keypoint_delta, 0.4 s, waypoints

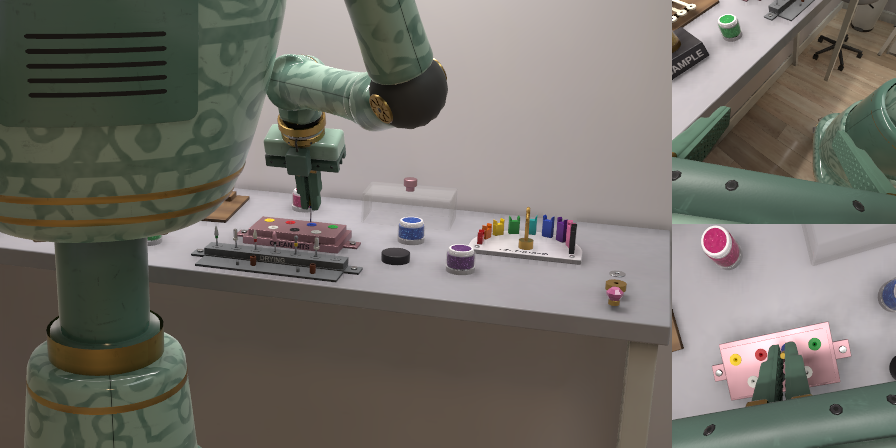R -30 492 1632, 9 93 35, 96 1 -27, 5. L -467 494 1423, 73 63 27, 18 20 -96, 110. Base. Camera 554, 1 31 95, 100 -2 0

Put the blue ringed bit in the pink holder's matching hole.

R502509500505501499496501501 L500500500 B500500500
